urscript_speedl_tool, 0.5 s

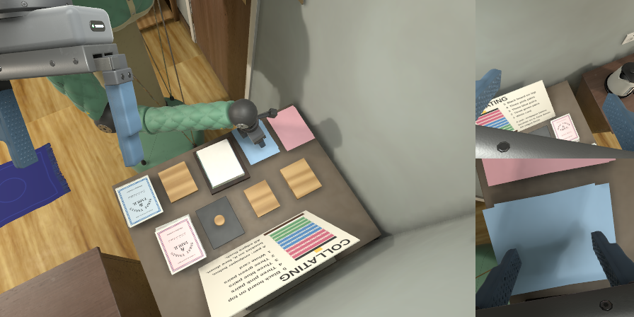R 86 991 492, 26 96 12, 49 -2 -87, 77. L -152 269 114, 11 69 -72, -98 21 6, 110. Base. Camera 1859, 2 93 38, 100 -2 0

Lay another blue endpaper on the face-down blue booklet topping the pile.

speedl(in_tool([0.009, -0.117, -0.029, -1.14, -0.38, -0.22]), a=5) # right
rq_move(209) # right
speedl(in_tool([0.000, 0.002, -0.002, 0.00, 0.00, 0.00]), a=5) # left
rq_move(0) # left
set_base([0.000, 0.000, 0.000])
